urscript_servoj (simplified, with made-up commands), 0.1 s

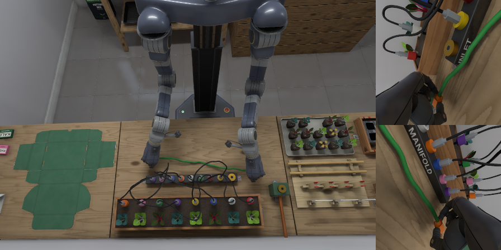R joints 12 2 -9 101 -23 -66 -14, 465 -312 30, -4 -52 -85, 100 5 -7, 7, tips 18 31 107, 18 60 109, 7 45 63, -10 43 56, -22 42 51. L joints 8 16 -23 86 -23 -66 -5, 549 214 31, 8 52 -85, -97 22 4, 6, tips 18 -31 107, 18 -60 109, 7 -45 63, -10 -43 56, -22 -42 51. Torso joints 658. Base. Camera 734 -61 1143, -37 -4 -93, 2 100 -5
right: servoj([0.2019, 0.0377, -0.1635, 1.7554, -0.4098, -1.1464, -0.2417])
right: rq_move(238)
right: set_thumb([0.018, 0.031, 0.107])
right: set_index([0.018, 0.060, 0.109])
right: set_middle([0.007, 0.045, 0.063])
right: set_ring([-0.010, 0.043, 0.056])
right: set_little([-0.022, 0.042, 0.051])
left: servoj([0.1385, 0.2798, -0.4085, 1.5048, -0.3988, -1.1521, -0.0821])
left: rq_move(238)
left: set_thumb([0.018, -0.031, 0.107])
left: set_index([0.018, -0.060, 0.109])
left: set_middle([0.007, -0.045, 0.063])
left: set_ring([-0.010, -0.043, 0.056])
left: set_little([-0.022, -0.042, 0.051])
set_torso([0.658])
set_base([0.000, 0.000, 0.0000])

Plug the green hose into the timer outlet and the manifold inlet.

right: servoj([0.2631, 0.0269, -0.1098, 1.7933, -0.1614, -1.1156, -0.4702])
right: rq_move(255)
right: set_thumb([0.019, 0.046, 0.098])
right: set_index([0.021, 0.044, 0.100])
right: set_middle([0.007, 0.044, 0.063])
right: set_little([-0.021, 0.041, 0.051])
left: servoj([0.1853, 0.2693, -0.3787, 1.5419, -0.2365, -1.1222, -0.1992])
left: rq_move(255)
left: set_thumb([0.018, -0.046, 0.098])
left: set_index([0.021, -0.045, 0.100])
left: set_middle([0.007, -0.044, 0.063])
left: set_little([-0.021, -0.041, 0.051])
set_base([0.000, 0.000, 0.0001])
